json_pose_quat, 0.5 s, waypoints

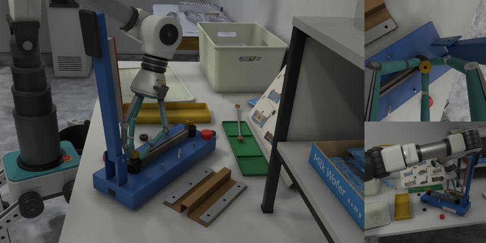R 117 -725 799, -31 -14 -94, -78 60 17, 21, tips 0 -17 198, 15 8 199, -15 8 199. Base. Camera -184 -1440 1282, 46 76 -45, 87 -50 4
{"arm": {"position": [0.117, -0.725, 0.799], "rotation": [0.171, 0.445, -0.879, -0.008], "gripper": 0.021, "thumb": [0.000, -0.017, 0.198], "index": [0.015, 0.008, 0.199], "middle": [-0.015, 0.008, 0.199]}, "base": [0.000, 0.000, 0.000]}

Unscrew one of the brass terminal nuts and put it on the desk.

{"arm": {"rotation": [0.161, 0.052, -0.984, 0.061], "gripper": 0.027, "thumb": [0.000, -0.020, 0.198], "index": [0.017, 0.009, 0.199], "middle": [-0.017, 0.010, 0.199]}}
